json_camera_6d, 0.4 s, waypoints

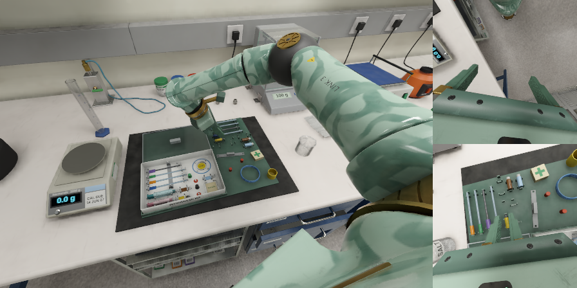R 11 -45 649, 52 47 71, 27 70 -66, 17. L -462 233 152, 1 68 73, -38 68 -63, 110. Base. Camera 508, 0 -68 -73
{"right": {"position": [0.011, -0.045, 0.649], "rotation": [0.809, -0.537, -0.238, 0.273, 0.702, -0.658], "gripper": 0.017}, "left": {"position": [-0.462, 0.233, 0.152], "rotation": [0.924, 0.276, -0.264, -0.382, 0.678, -0.628], "gripper": 0.110}, "base": [0.000, 0.000, 0.000]}

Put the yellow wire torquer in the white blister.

{"right": {"position": [0.011, -0.025, 0.671], "rotation": [0.806, -0.537, -0.248, 0.267, 0.705, -0.657], "gripper": 0.017}, "left": {"position": [-0.462, 0.234, 0.151], "rotation": [0.924, 0.276, -0.264, -0.382, 0.678, -0.628], "gripper": 0.110}, "base": [0.000, 0.000, 0.000]}
